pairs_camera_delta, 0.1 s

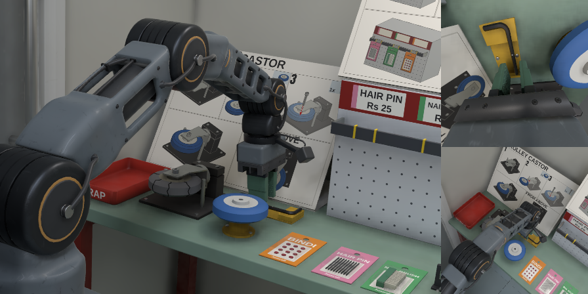R 80 86 1409, 2 96 28, -53 24 -81, 21. Camera 1342, 6 -96 -28

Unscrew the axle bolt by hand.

position x=+1 y=-34 z=-11 rotation rx=+0.1 ry=+2.4 rz=+1.1
